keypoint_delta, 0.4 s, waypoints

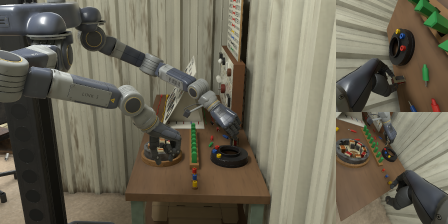R -15 465 904, 0 100 0, 85 0 53, 13, tips 15 27 124, 15 67 126, 6 43 74, -10 40 66, -21 39 60. L 255 539 1234, 54 82 18, -32 0 95, 7, tips 15 -30 124, 16 -61 125, 6 -44 72, -10 -40 63, -21 -39 57. Base. Camera 583, 0 33 94, 100 1 0

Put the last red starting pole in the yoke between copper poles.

R500500500504500502496500497t500500500i500500500m500499499r500500500l500500500 L496482500503500490498500504t502485496i502513496m500500495r500500495l501499497 B500500500
